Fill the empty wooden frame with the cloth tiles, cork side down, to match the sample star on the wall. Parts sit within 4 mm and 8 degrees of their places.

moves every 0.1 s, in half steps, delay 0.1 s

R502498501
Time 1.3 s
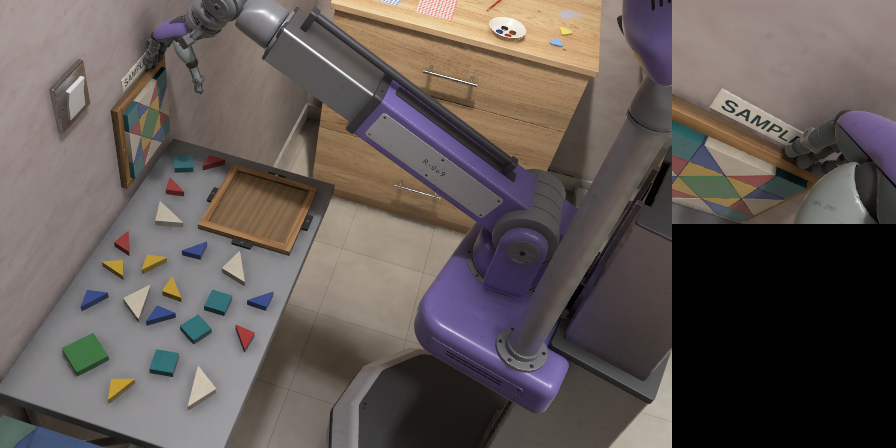C547 R449705520500600500415500553093t515490622i521603619m504605623r487605619l472601598e497665501

R514498498
R531498493
R533498492
hold
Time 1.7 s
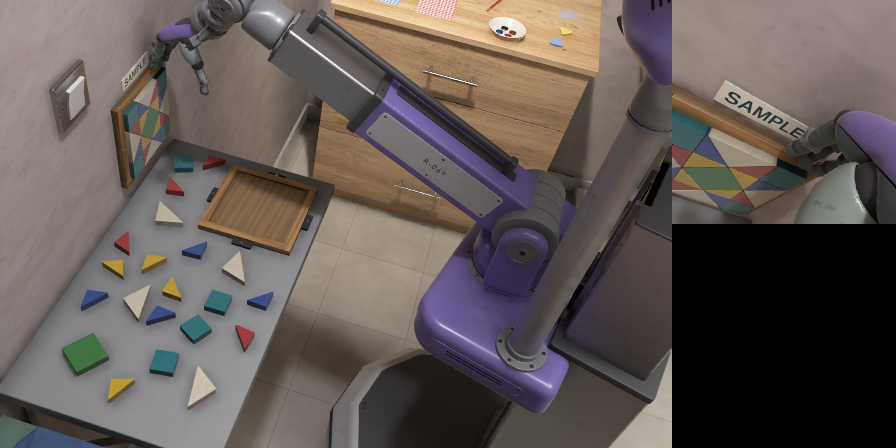C547 R453705519500600500415500553093t515490622i521603619m504605623r487605619l472601598e499665500

hold
hold
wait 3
R504496501
hold
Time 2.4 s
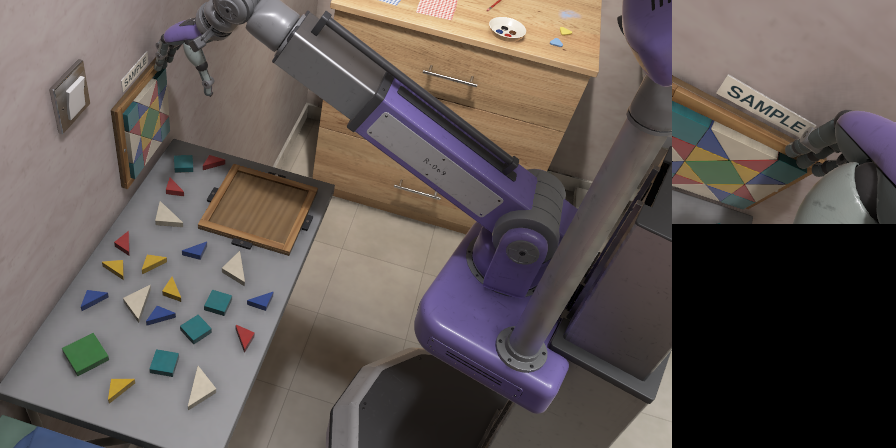C547 R454705518500600500415500553093t515490622i521603619m504605623r487605619l472601598e501665500

R505496503
hold
hold
hold
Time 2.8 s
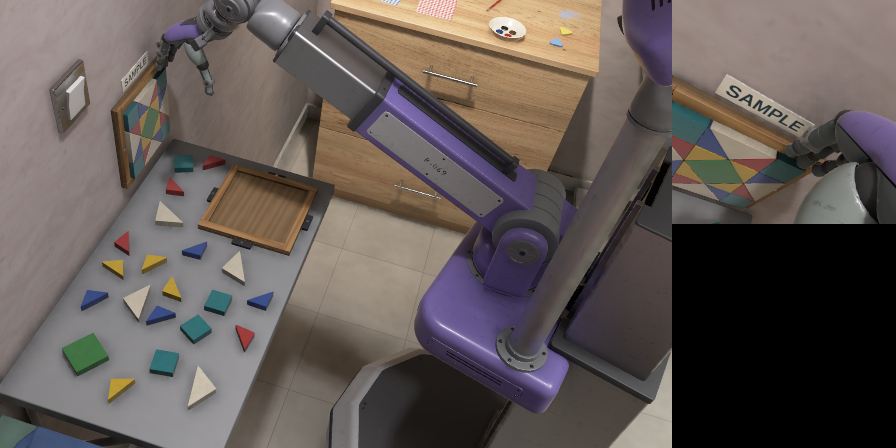C547 R454704519500600500415500553093t515490622i521603619m504605623r487605619l472601598e501665500

B495499500
B484495500
R506496498 B469491500
B456487500
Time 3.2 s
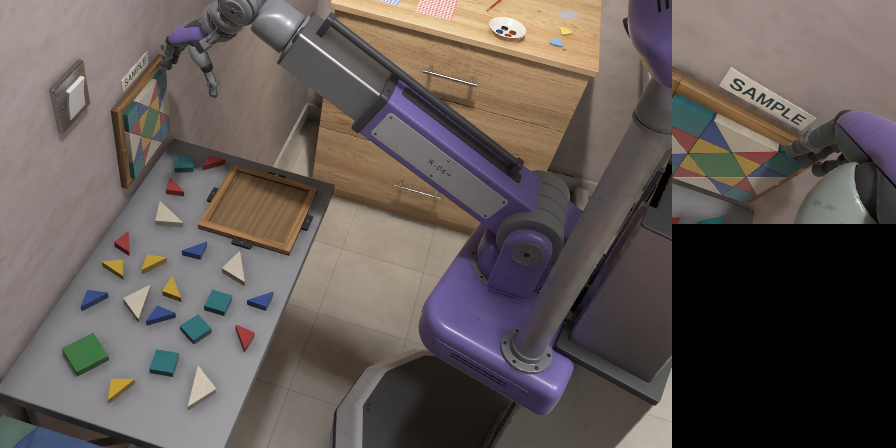C547 R458705517501600500415500553093t515490622i521603619m504605623r487605619l472601598e504665499

B449485500
B447484500
B451485500
B460488500
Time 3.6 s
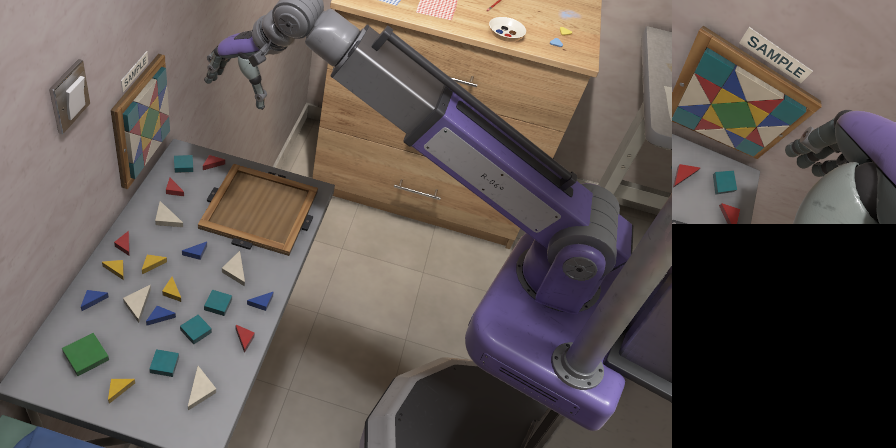C547 R481704511500600500415500553093t515490622i521603619m504605623r487605619l472601598e525665493

B473492500
B488497500
R497502503
hold
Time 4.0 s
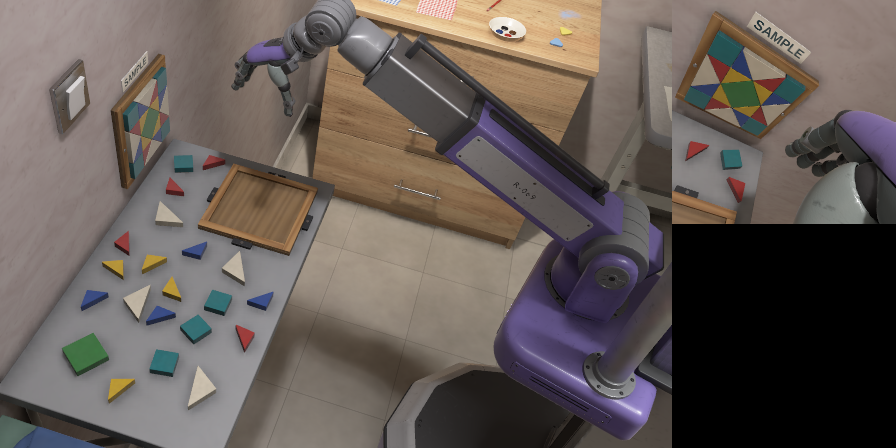C547 R490704508500600500415500553093t515490622i521603619m504605623r487605619l472601598e537665490

hold
hold
hold
R502492501e500494500
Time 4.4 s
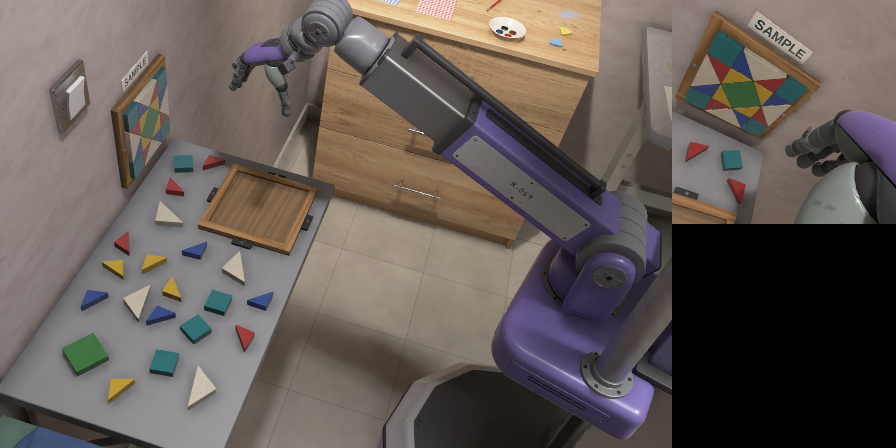C547 R490704508500600500415500553093t515490622i521603619m504605623r487605619l472601598e537665490

R502480501e500482500
R502466501e500468500
R502456501e500458500
R502446501e499448498
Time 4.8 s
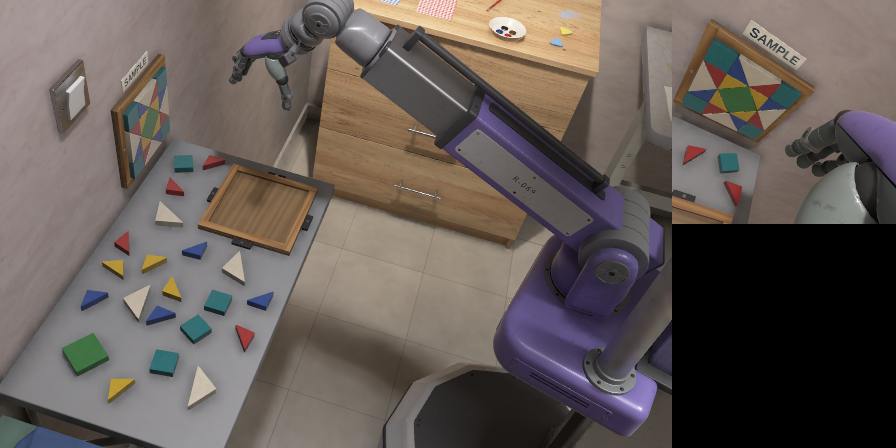C547 R490699508500600500415500553093t515490622i521603619m504605623r487605619l472601598e537661490

R502446501e499448498
R502452501e500454500
R504456501e500458500
R504456501e502458499
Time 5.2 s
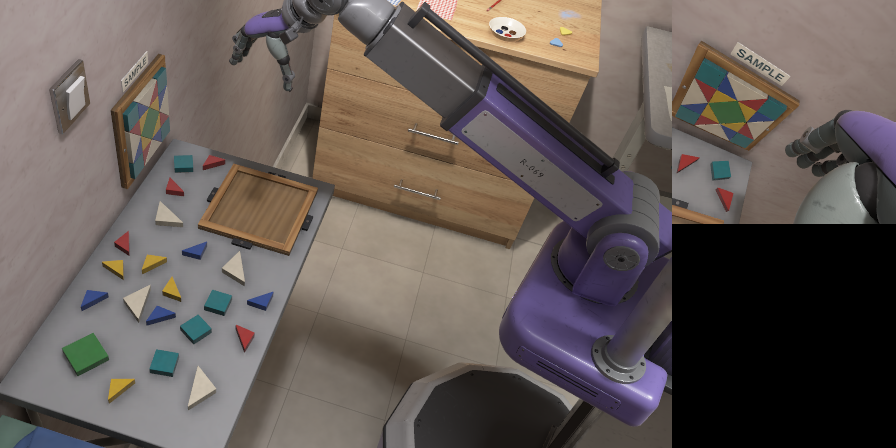C547 R490689509500600500415500553093t515490622i521603619m504605623r487605619l472601598e537651490

R502458501e500460500
R502462499e499462498
R502456499e500458500
R502456501e500458500
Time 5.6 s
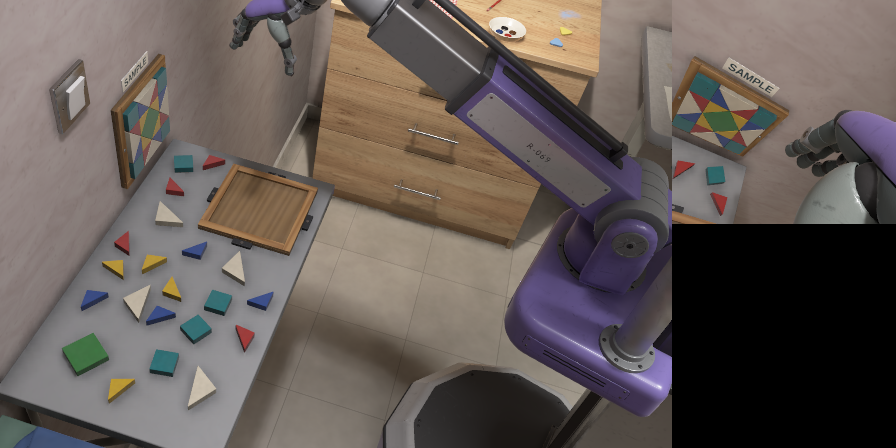C547 R490682508500600500415500553093t515490622i521603619m504605623r487605619l472601598e537642490

R502462501e501464502
R502470501e500470500
R502464501e500464500
R504454501e500456500
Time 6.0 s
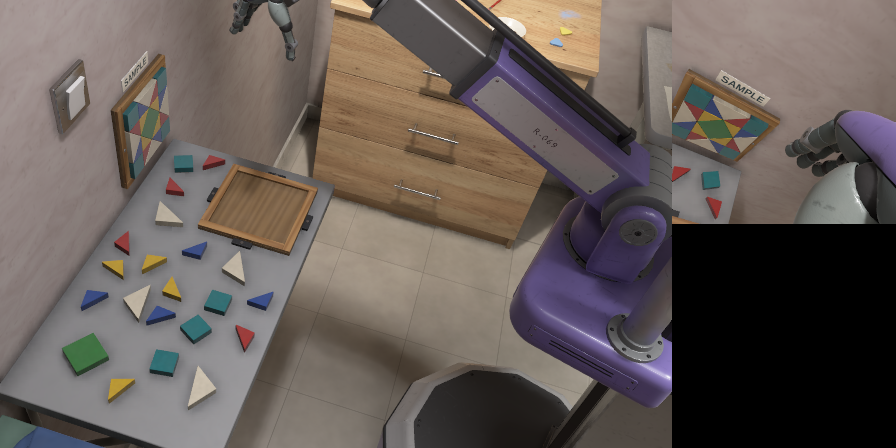C547 R490673508500600500415500553093t515490622i521603619m504605623r487605619l472601598e537635490

R504452501e501456502
R502462501e501464502
R502476501e500476500
hold
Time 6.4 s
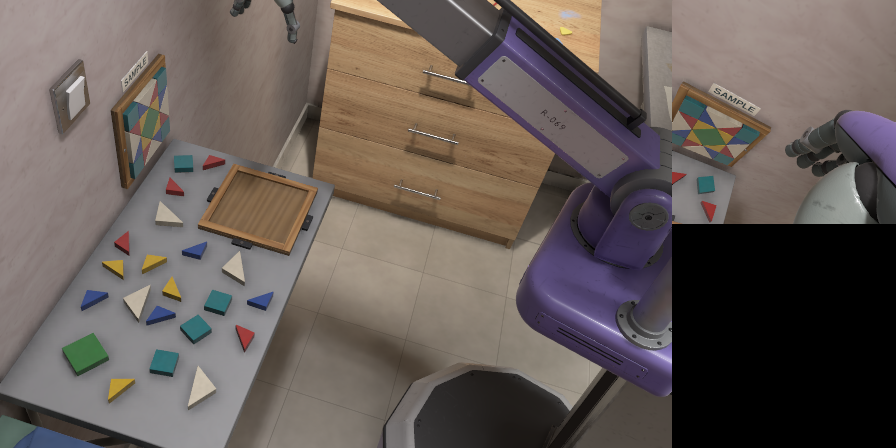C547 R490666508500600500415500553093t515490622i521603619m504605623r487605619l472601598e537626490

hold
hold
hold
hold
hold
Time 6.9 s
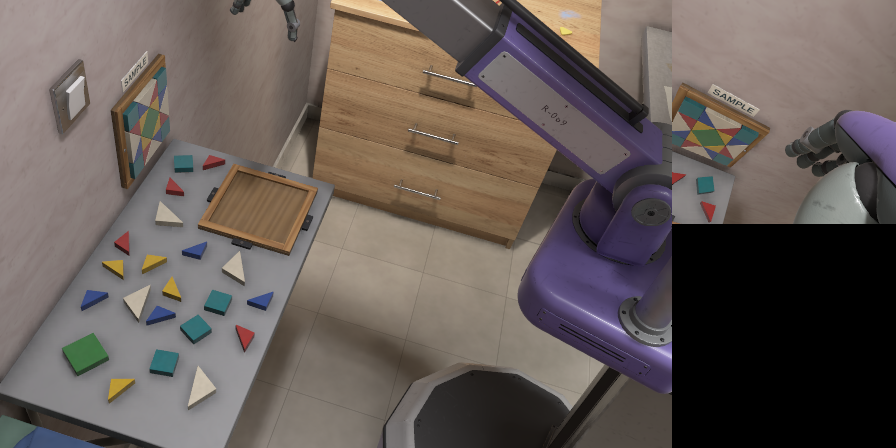C547 R490665508500600500415500553093t515490622i521603619m504605623r487605619l472601598e537625490

Rr500498501
Ri501500500m501500500r500479503l500492504
Ri502500500m502500500r500454495l502470507
Rr503435471l507443493
Ri502500500r504449461l510441473
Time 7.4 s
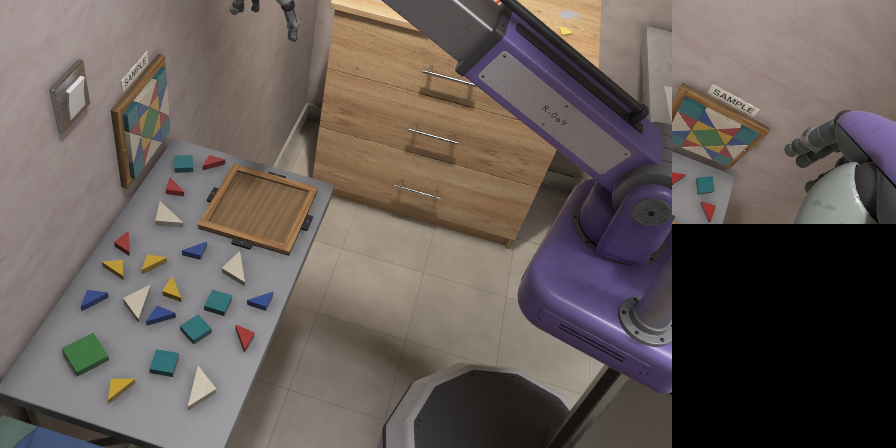C547 R490665508500600500415500553093t515490622i523603619m505605623r487574621l472584605e537625490

Rr503473468l508461470
Rr502491484l504484475
Rr500498496l502498491
R502498499t500502500i500499501m500498500r500497493l501499494
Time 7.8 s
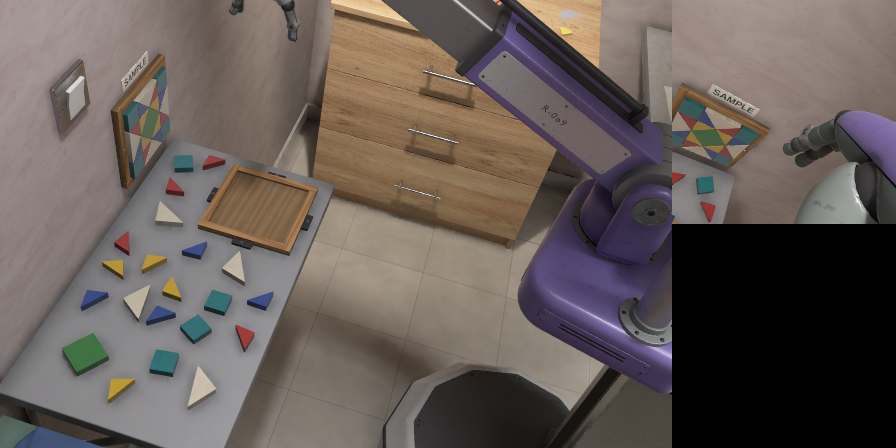C547 R490665508500600500415500553093t515490622i524603619m506605623r491533584l481533575e537625490

R499498490500498500500t500506500i500495502m500494500
R496500478t500509500i500492502m500491500
R493504462501496502500t500511500i500490503m500489500
R489508449501494502500t500511500i500490502m500489500
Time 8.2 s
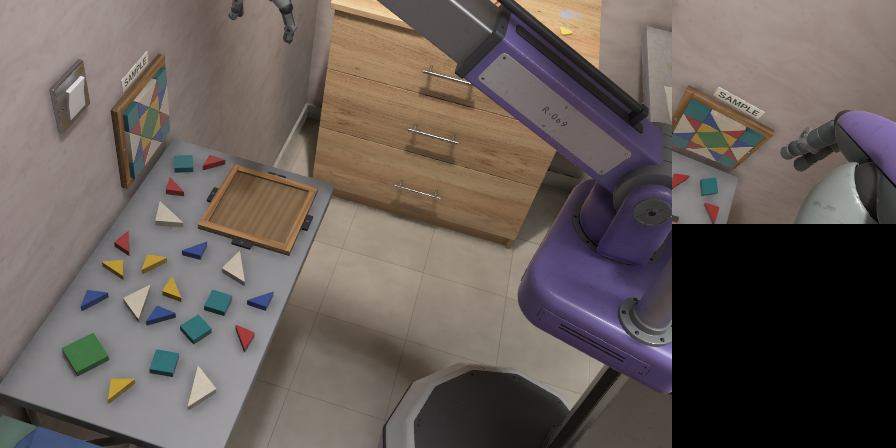C547 R489665506500600500415500553089t515495622i524599621m506600623r491531579l482533570e536625488

R487514441501492502500t500511500m500489500
R484518438501492502500t500511500i500492501m501489500
R484522438501492502500t500509500i500492501m501495500
R484526438501492502500i500493500m500495500
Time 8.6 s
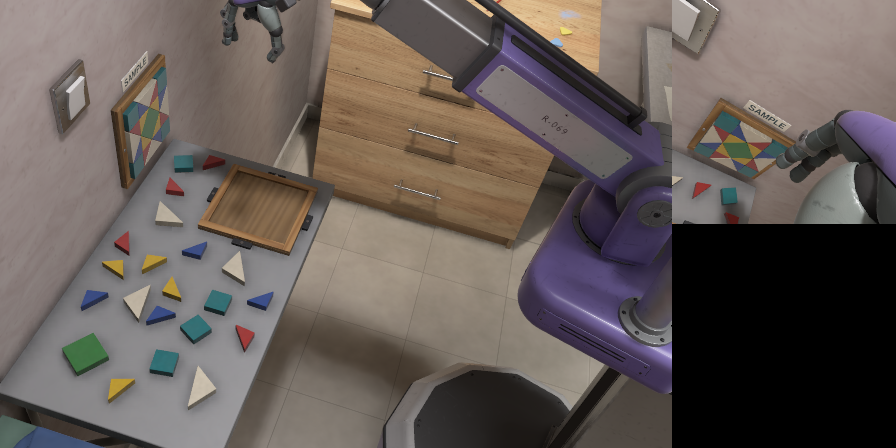C547 R485668493499600501412499548061t515510622i524587623m506585623r491531579l482533570e535628479

R486530437499492502500m500497500
R486534437499492502500t500498500i500498500
R485538436501492502500t500499500i500499500
R484540438501492502500t500498500i500498500m500499500
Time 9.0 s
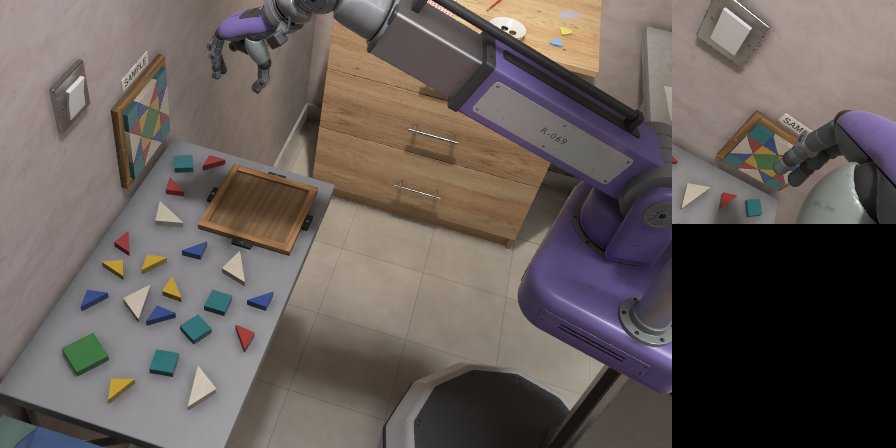C547 R482674481498600501410497543053t515514622i524582623m506582623r491531579l482533570e533634469

R484544438499492502500t500507499i499495500m500495499r501500497l501499499
R486546437499492502500t500501500i499500500m500499500r500500499l501500501
R486550437501492502500t500501500i500501500
R485552436501492502500m500502500
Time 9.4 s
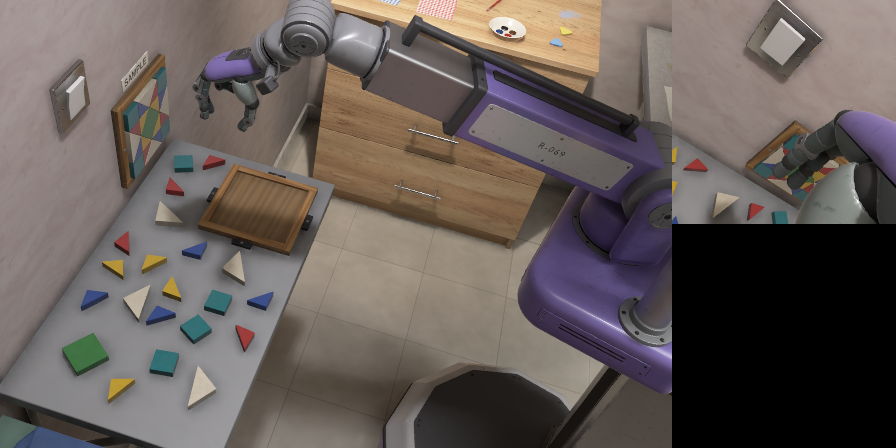C547 R477685466497600502407496537048t515516622i523579623m506579623r491531578l482532570e531642459

R483556436501492504500l500500501
R484558438499492504500m500501500
R484562438499492502500
R484564438499492502500
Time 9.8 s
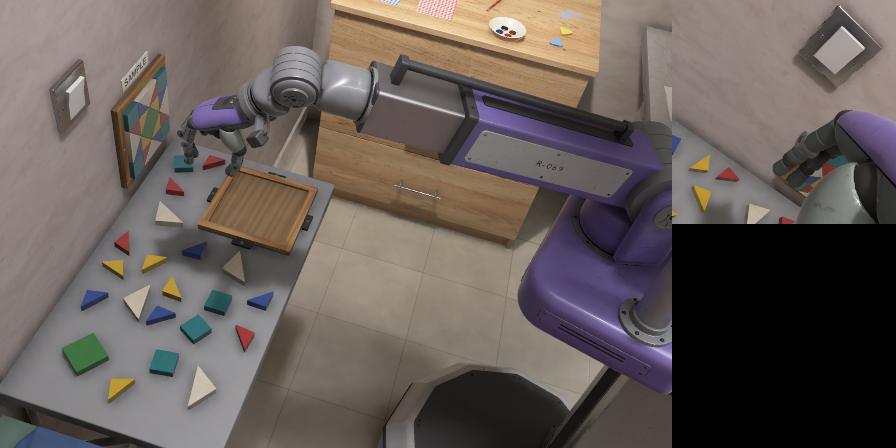C547 R473698452495600502405494532051t515514622i524580623m506580623r491531579l482532571e529653448

R484566438501492502500
R485568436501492502500
R486572437499492502500
R484574438499492502500
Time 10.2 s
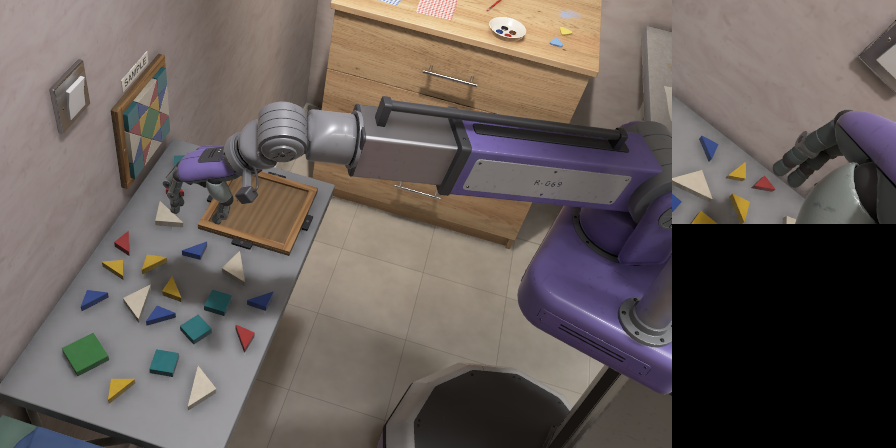C547 R470710441494600502404493527051t515514622i524580623m506581623r491531579l482532571e526665439

R484576438499492502500
R484578438501492502500
R486582437501492502500
R483584436499492502500
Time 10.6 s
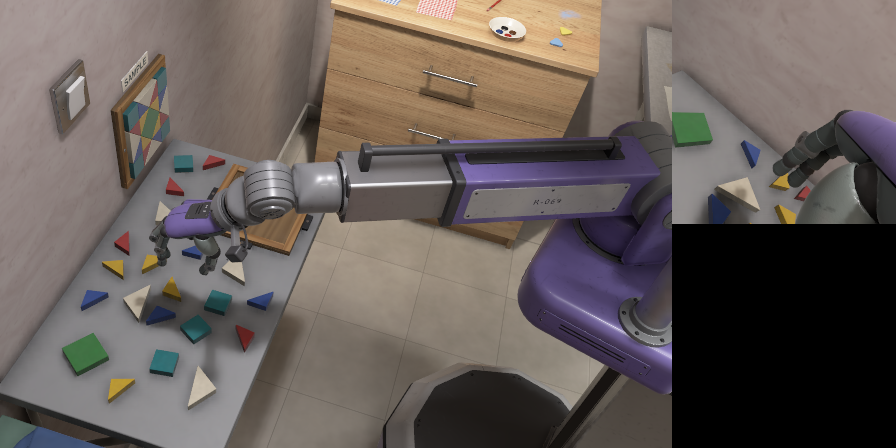C547 R466729426492600502403492521051t515514622i524580623m506581623r491531579l482532571e523679429

R483586436499492502500
R485586440499492502500
R486582444501492502500
R487572450501494502500
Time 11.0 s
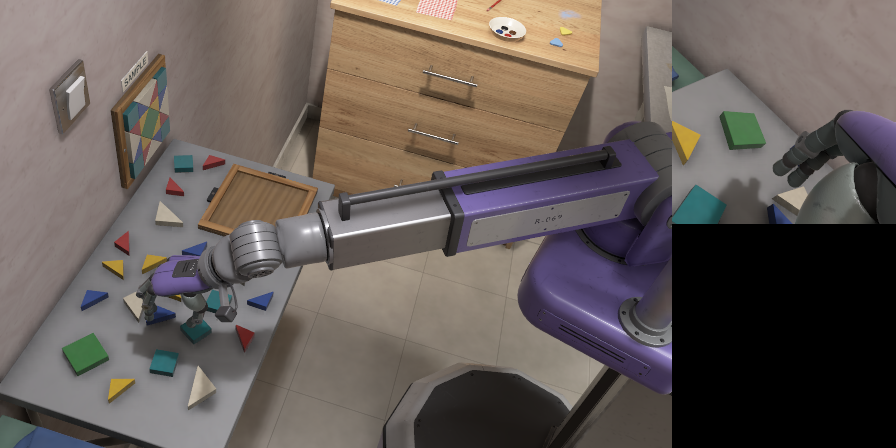C547 R462746414491600502402491516051t515514622i524580623m506581623r491531579l482532571e519695419

R491554463499496502500
R497536476499496502500
R499516490
R501504498
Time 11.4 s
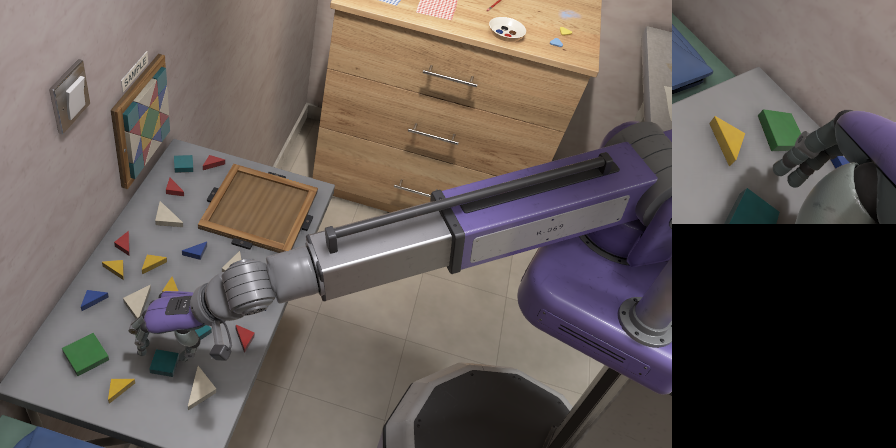C547 R460758405490599502401489512051t515514622i524580623m506581623r491531579l482532571e517706412

hold
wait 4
R501496502
hold
hold
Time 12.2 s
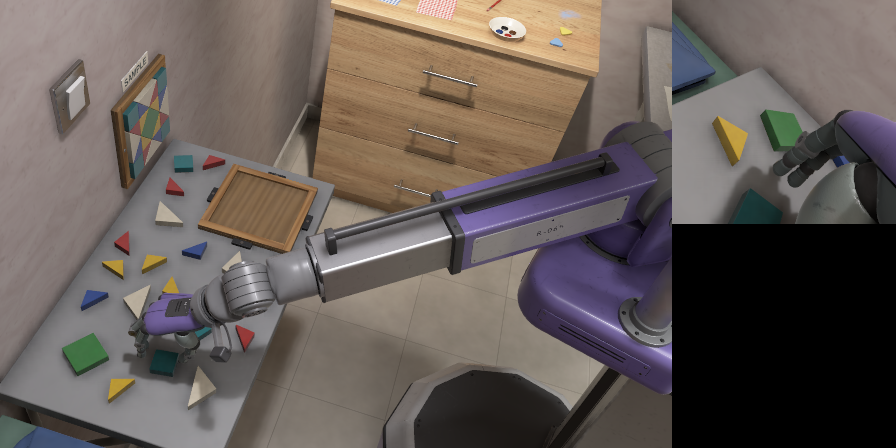C547 R460759405489599501401489512051t515514622i524580623m506581623r491531579l482532571e517707412

R501500502
R501512504
R504526505
R503530503
R502526501t500502500i500498500m500498500
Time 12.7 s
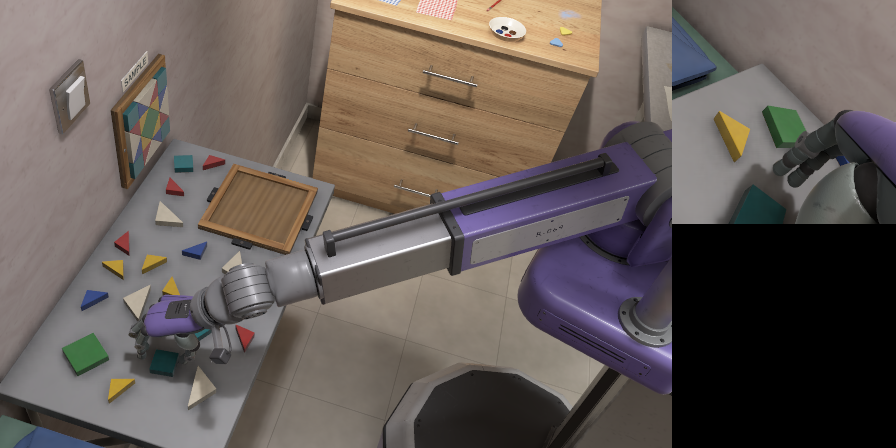C547 R460762406489599501401489512051t515514622i524580623m506581623r491531579l482532571e517709413

R501516502t500505500i500495500m500495500
R501508502t500508500i500495500m500491500
R502502501t500509500i500495500m500495500
R502500501i500495500m500495500
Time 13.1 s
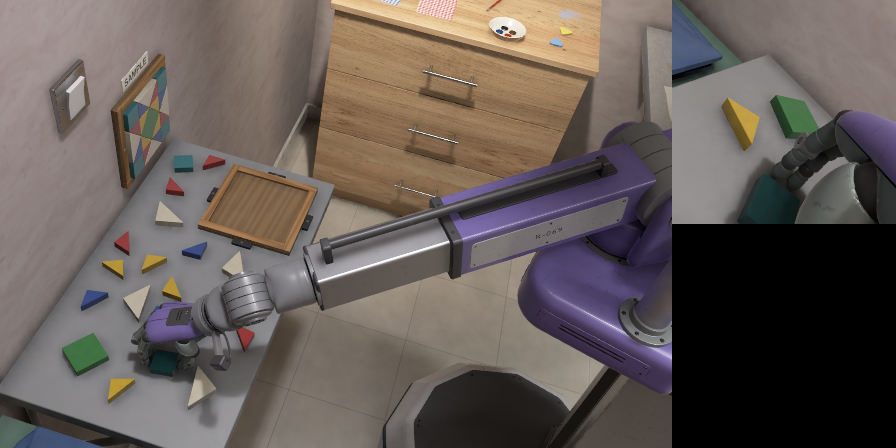C547 R460766406489599501401489512043t515518622i524577623m506576623r491531579l482532571e517713413

Rt500494500i500495500m500499500
Rt500499500i500499500
Rt500508498i500497500m500496499r500500498l501500499
Rt501518496i499493499m500492498r501499496l502499497
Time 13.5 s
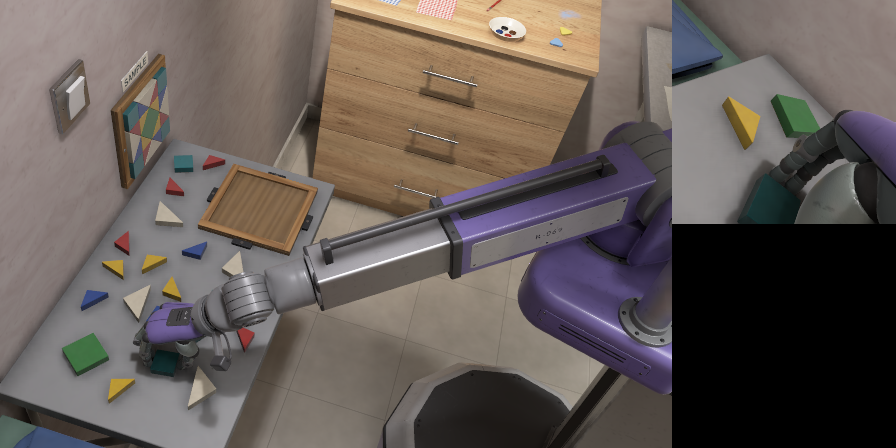C547 R460766406489599501401489512039t515519622i524573623m506573623r491531579l482532571e517713413

Rt502522493i499490498m499489496l502499496
Rt502519494i499489498r500499496l502499496
Rt502521494i499488498m499487496r500499496l502499496
Rr500499496l501499496
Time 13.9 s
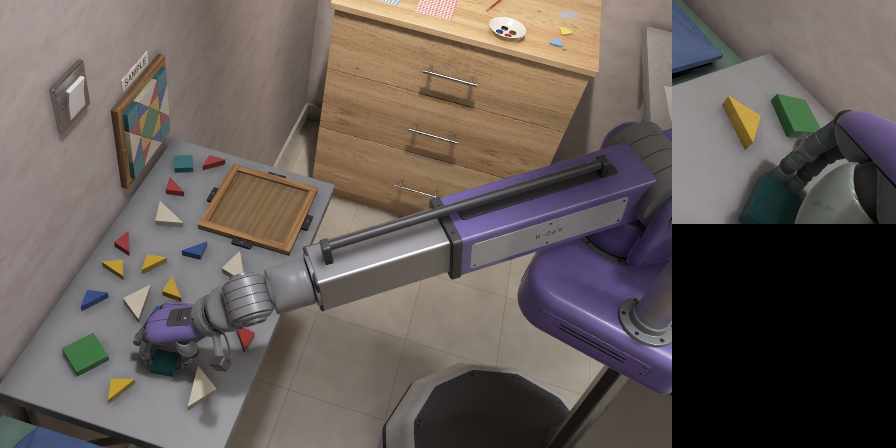C547 R460766406489599501401489512034t515523622i524572623m506572622r492530575l483531567e517713413

Rm500488497r500499496l501499496
Rm500489497r500499496l501500497
R502496499r500499496l501500497
R502482499
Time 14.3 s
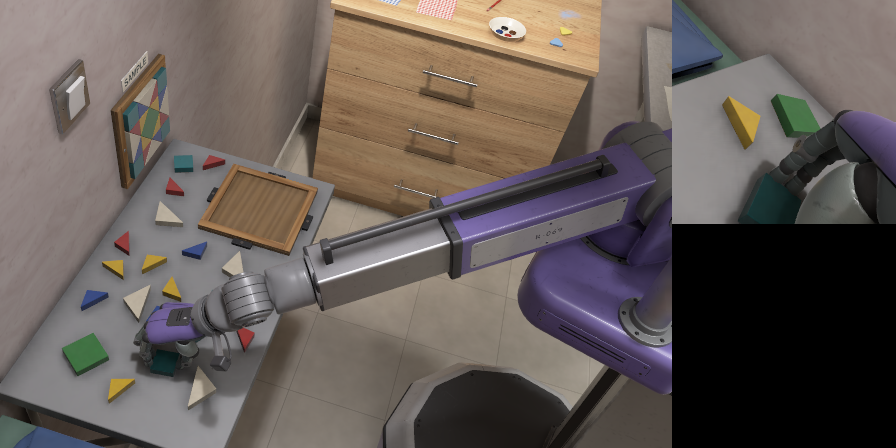C547 R460766406489599501401489512034t515522622i524571623m506571623r492529571l484530561e517713413

R501466504r500499496l500500498
R506454519
R509454539500502500500r500500496l500501499
R513468565499504498500
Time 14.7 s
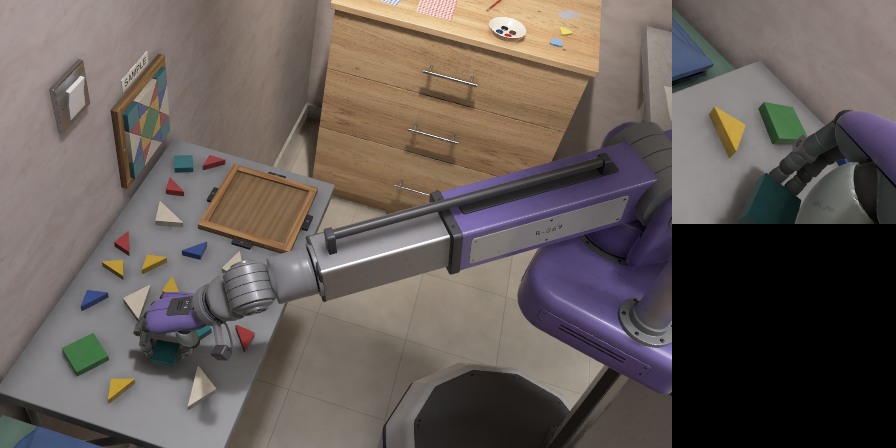C547 R460761407489599501401489512034t515522622i524571623m506571623r492528568l484530559e517709414

R516486585499504498500
R518496599500504500500r500500497l500501499
R521498606502506499500
R520498611502506499500
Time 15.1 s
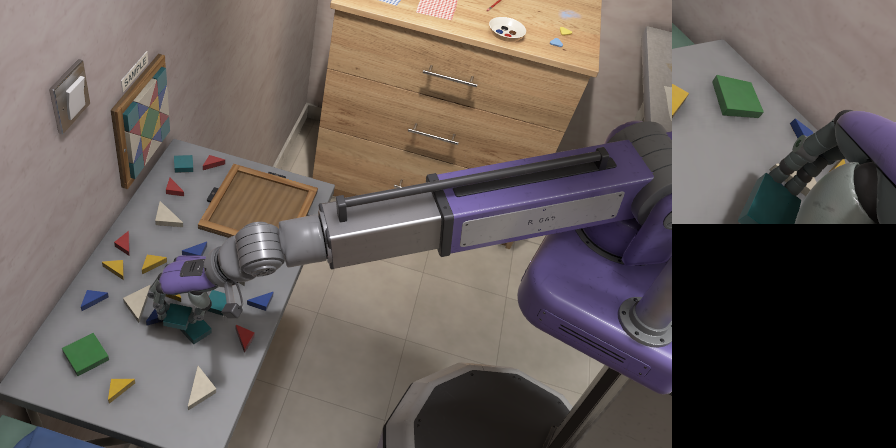C547 R464757426490599502402490515034t515522622i524571623m506571623r492528565l483531557e521705427

R520498613
R522498610500504500500
R521498608501506498500
R521498608501506498500
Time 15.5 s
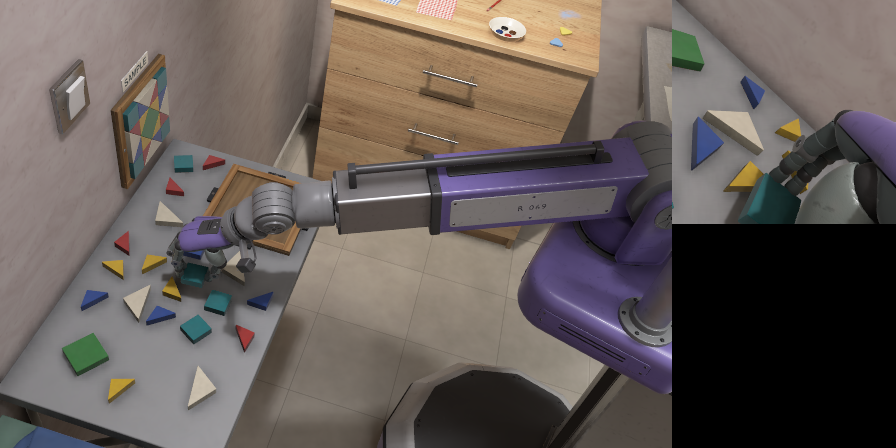C547 R468757449491600502402490518034t515522622i524571623m506571623r492528564l483531556e525705445

R522498610502506499500
R522498610500506500500
R521498608500506500500
R519498601502504499500
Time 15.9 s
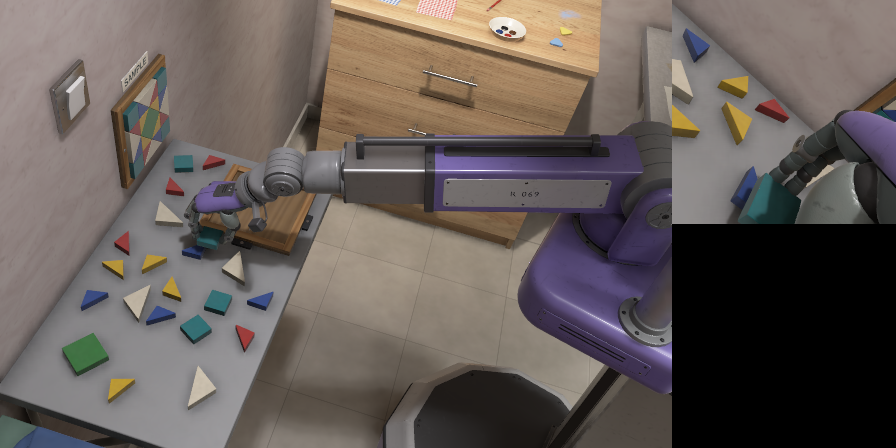C547 R472757472492600502403491522034t515522622i524571623m506571623r492528564l483531556e528704463

R517500589502504499500
R514504569502504499500
R510508547
R507506523
